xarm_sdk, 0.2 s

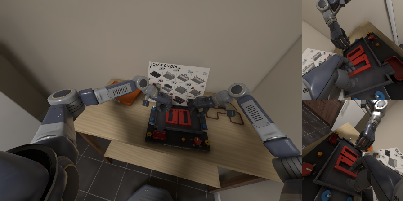R 552 -153 119, 7 7 -100, 7 99 7, 24, tips 15 27 124, 21 66 125, 4 67 126, -13 67 122, -28 69 109. L 541 34 119, 7 -6 -100, -19 98 -7, 24, tips 15 -28 124, 20 -67 125, 3 -66 125, -13 -67 122, -28 -69 109. Base. Camera 113 17 627, 69 15 -71, 21 -98 0
right.set_servo_cartesian([552.0, -153.3, 119.0, 175.9, 3.4, 175.5])
right.set_gripper_position(215)
right.move_thumb(15.2, 27.2, 124.5)
right.move_index(20.8, 66.4, 125.2)
right.move_middle(3.8, 66.6, 125.7)
right.move_ring(-12.7, 66.7, 121.9)
right.move_little(-28.0, 68.7, 109.5)
left.set_servo_cartesian([541.3, 33.8, 119.2, -175.8, 3.3, -168.6])
left.set_gripper_position(211)
left.move_thumb(14.6, -27.7, 124.2)
left.move_index(20.5, -66.7, 125.0)
left.move_middle(3.4, -66.4, 125.0)
left.move_ring(-12.5, -67.3, 121.7)
left.move_little(-27.5, -68.7, 109.2)
base.move(0.0, 0.0, 0.0)

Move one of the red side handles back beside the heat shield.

right.set_servo_cartesian([549.4, -130.3, 120.3, 173.4, 3.1, 173.3])
right.set_gripper_position(218)
right.move_thumb(15.2, 26.6, 124.4)
right.move_index(20.5, 66.8, 125.2)
right.move_ring(-12.7, 66.9, 122.1)
right.move_little(-27.9, 68.8, 109.5)
left.set_servo_cartesian([541.7, 9.2, 119.4, -173.8, 2.8, -167.0])
left.set_gripper_position(214)
left.move_thumb(14.7, -27.6, 124.2)
left.move_middle(3.5, -66.3, 124.9)
left.move_ring(-12.5, -67.5, 122.1)
left.move_little(-27.9, -68.8, 109.3)
base.move(-0.1, 0.0, 0.0)
